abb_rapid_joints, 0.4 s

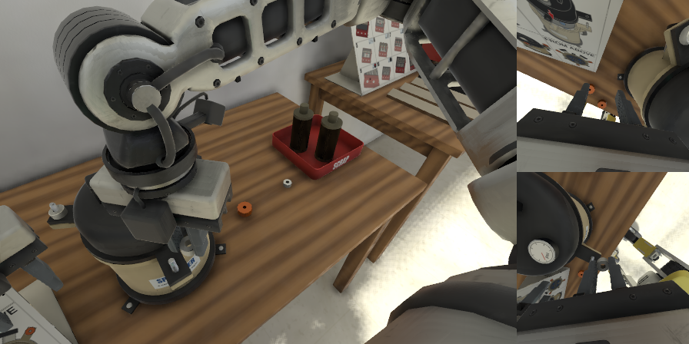R joints 110 24 -97 125 -74 81 -42, 289 -40 233, 0 0 -100, -63 -77 0, 21. L joints 115 44 -120 126 98 -71 100, 347 160 172, 0 0 -100, 42 -91 0, 48. Torso joints 371. Base. Camera 111 -39 507, 62 -34 -70, -48 -88 0
T_ROB_R: MoveAbsJ [110.4,23.9,-96.6,125.1,-73.6,81.1,-41.9], vmax, fine, tool0;
T_ROB_R: g_MoveTo 20.8;
T_ROB_L: MoveAbsJ [115.4,44.4,-119.5,125.7,98.4,-70.9,99.8], vmax, fine, tool0;
T_ROB_L: g_MoveTo 47.7;
Set_torso [371.4];
Set_base [0.0,0.0,0.0];

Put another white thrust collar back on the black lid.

T_ROB_R: MoveAbsJ [108.5,18.6,-98.3,119.8,-75.4,79.4,-45.5], vmax, fine, tool0;
T_ROB_R: g_MoveTo 0.4;
T_ROB_L: MoveAbsJ [104.2,42.4,-127.7,137.5,76.1,-63.6,119.3], vmax, fine, tool0;
Set_torso [372.3];
Set_base [0.1,0.0,0.0];
